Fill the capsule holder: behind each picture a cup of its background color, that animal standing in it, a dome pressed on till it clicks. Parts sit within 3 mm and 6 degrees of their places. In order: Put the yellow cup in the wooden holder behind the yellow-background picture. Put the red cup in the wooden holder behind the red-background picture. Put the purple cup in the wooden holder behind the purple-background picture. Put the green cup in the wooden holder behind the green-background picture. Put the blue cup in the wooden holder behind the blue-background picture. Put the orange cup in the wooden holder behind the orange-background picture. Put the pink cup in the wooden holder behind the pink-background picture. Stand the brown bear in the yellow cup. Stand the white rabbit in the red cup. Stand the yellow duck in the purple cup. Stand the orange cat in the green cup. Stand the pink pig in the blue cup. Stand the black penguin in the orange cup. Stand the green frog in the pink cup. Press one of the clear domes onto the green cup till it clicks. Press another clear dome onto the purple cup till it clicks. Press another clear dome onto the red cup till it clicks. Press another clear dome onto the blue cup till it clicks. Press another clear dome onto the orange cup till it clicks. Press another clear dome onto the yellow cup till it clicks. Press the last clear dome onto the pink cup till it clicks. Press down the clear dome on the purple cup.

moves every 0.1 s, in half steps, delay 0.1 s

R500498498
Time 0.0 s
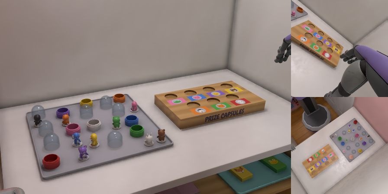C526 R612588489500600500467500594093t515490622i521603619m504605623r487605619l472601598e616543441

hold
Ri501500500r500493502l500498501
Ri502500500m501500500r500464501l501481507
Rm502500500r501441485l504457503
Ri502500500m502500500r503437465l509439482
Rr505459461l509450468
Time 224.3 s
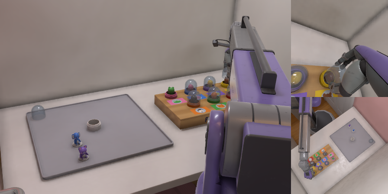C526 R586627571500600500516500599043t515514622i525571623m506572623r492529564l483531557e580574518

R498524499
R500516498
R498510499
R498508499i498493499m500493498l501500501
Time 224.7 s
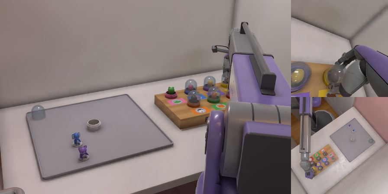C526 R586632571500600500516500599043t515514622i525572623m506573623r492529564l483531557e580579518

R498504499
hold
Ri499492499
Rt499508499
Rt499510498m500492497l501500500
R500500498t500521496i499487498m500487496r499501500l501500502
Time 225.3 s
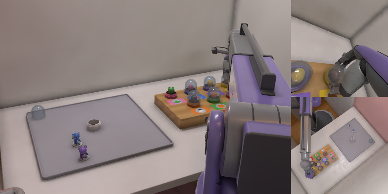C526 R586633571500600500516500599044t515514622i524572623m506573623r492529564l483531557e580580518

Rt502534490i498481496m500481493
R500504498t503541486i497478495m500478492r499501499
R500508498r500500498l501500500
R500514498t504542485i496477494m499477491
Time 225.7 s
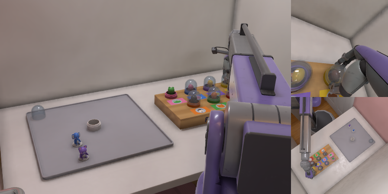C526 R586633571500600500516500599042t515514622i525570623m507572623r492529565l483531558e580580518

R500518498t504540485l500500499
R498522499
R498526499t504538487i497476494m498478493
R500528500t504536488i497477494m499479493
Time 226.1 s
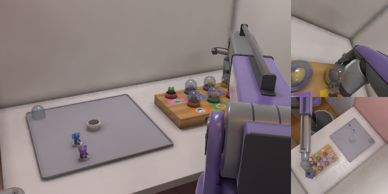C526 R586633571500600501516499599042t515515622i524571623m507572623r492529564l483531557e580581518

Rt503534489i497478495m499480493
R500522500t503532490i497479495m500481494
R500510500t503531491i497480495m499482494
R500502500t502529492i497481496
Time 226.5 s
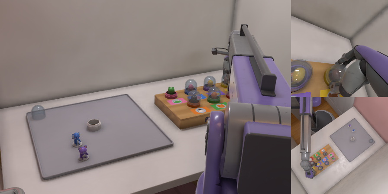C526 R586633571500600500516500599042t515515622i525571624m506572623r492529564l483531557e580582519

R500492500t502528492m499483495
R500490500i497482496
R500490500t502527493m500484495
Rt501519495i498486497m500488496r500500498l501500500
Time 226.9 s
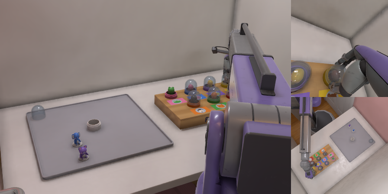C526 R586632571500600500516500599042t515514623i524571624m506572624r492529564l483531557e580580519

Rt501518496i498487498m500489497
Ri498488498
Rt501515497i499490498m500492497r500500499
R498502499500498500500t500505499i500497499m500497499r499500500
R500506498500496500500t500499500i500501500m500501500r500500501l500500501
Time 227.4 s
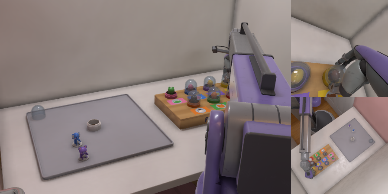C526 R586632571500600500515500599043t515513623i525571624m506572623r493529563l483531556e580580519

R500504498500494500500l500500501
R498500499500492500500t500499500m500501500l500500501
R498500499500492500500i500501500m500501500r500500499l500500499
R500498498500494500500t500497500i500503500m500503500l500500499
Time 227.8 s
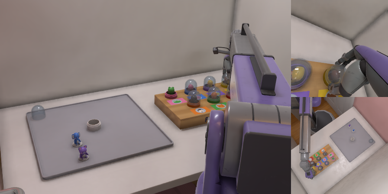C526 R586633571500600500511500599047t515512623i525573624m506574624r493529564l483531557e581580519

R500494498t500495499i499508499m500507499r500500503l500500503
R498486499t500494499i499511499m500509499r499501507l500500505
R493468497t500494499i499512499m500510499r499501506l500501510
R482450494t500494500i500511500m500510500l500500508
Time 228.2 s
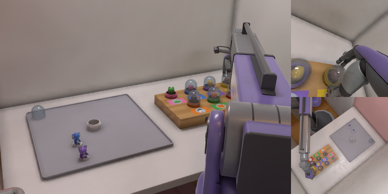C526 R586631571500600500509500600060t515506622i524581623m506582623r492529568l482531560e582580519

R454444486500498500500t500492500i500510499m500511500r499501507l500501508
R425448477500496500500t500491500i500510498m500511500r499501507
R403466471500496500500i500508498m500509500r500500505l500502505
R394486469500496500500t500497500i500505499r500501502
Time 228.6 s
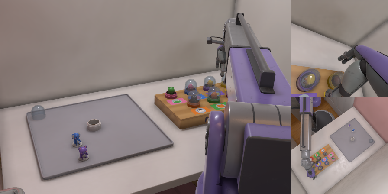C526 R576621568500600500507500600082t515497622i524594622m506595623r491531577l482531568e575571516

R388498469500494500500
R389502466500494500500t500502500r500501500
R389502466
R389502466500496502500t500501500
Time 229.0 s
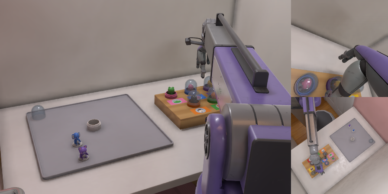C526 R554621562500600500504500600086t515496622i524597621m506598623r491531578l481533570e556570509

R390502468500494502500
R390504468500494500500
R389504466500494500500
R391502466
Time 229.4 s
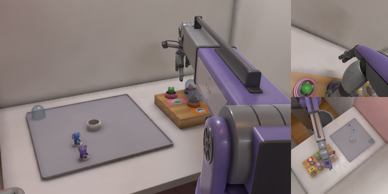C526 R531622556500600500501500600086t515497622i524598621m506598623r491532578l482533570e538571503

R391502466498496500500
R390502468498494500500
R390504468
R390504468500496502500
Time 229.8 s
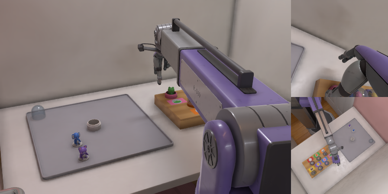C526 R509623549500600500497500600086t515497622i524598621m506598623r491532578l482533570e520571497

R392504468500494502500
R391502466500494500500
R391502466500494500500
R389502466
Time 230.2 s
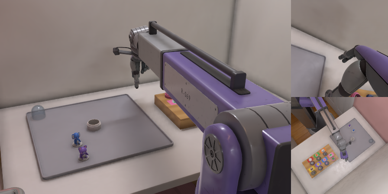C526 R487624543500600500494500600086t515497622i524598621m506598623r491532578l482533570e502572492

R392502468500496502500
R392502468500494500500
R392502468500494500500
R392502468
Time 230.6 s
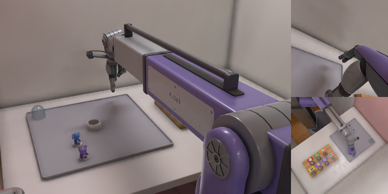C526 R464625537501600500491500600086t515497622i524598621m506598623r491532578l482533570e483573487

R392502468500496502500
R392504468499494502500
R392502468498494500500
R392502468500494500500
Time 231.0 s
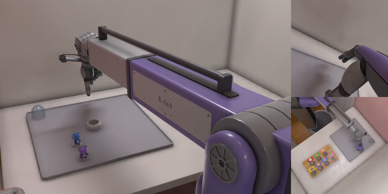C526 R442626530500600500487500599086t515497622i524598621m506598623r491532578l482533570e464574482

R392502468
R394504467500496502500
R391504466500494502500
R392504468
